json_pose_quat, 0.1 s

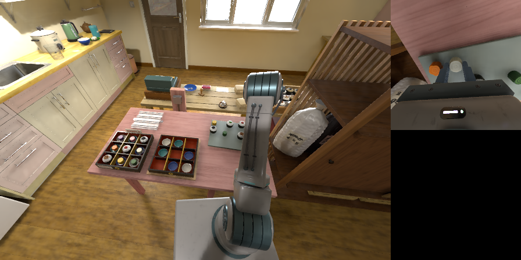R 507 -230 841, -1 0 -100, 35 94 0, 33. Base. Camera 2 146 1570, 66 -4 -75, -5 -100 0
{"arm": {"position": [0.507, -0.230, 0.841], "rotation": [0.004, -0.177, -0.984, 0.000], "gripper": 0.033}, "base": [0.000, 0.000, 0.000]}

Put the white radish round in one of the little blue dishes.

{"arm": {"position": [0.507, -0.230, 0.840], "gripper": 0.030}}
